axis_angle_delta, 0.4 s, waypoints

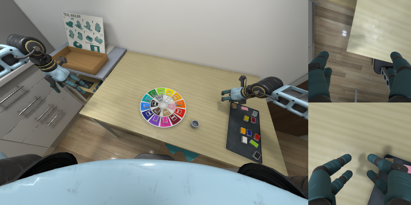R 495 -420 97, 41 0 -91, -3 -100 -1, 29, tips 19 -23 131, 19 23 131, -19 22 131, -19 -23 131. L 439 443 195, 0 0 -100, 0 -100 0, 112, tips 19 66 131, 19 -66 131, -19 -66 131, -19 66 131. Base. Camera 121 4 610, 52 3 -85, 5 -100 0

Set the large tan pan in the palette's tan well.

right position: 1.5 -9.4 -3.0; rotation: -0.08 -0.08 -0.99 7.0; gripper: 2.9; index: 0.0 0.0 0.0; middle: 0.0 0.0 0.0; ring: 0.0 0.0 0.0
left position: 0.0 0.0 0.0
base: 0.0 0.0 0.0
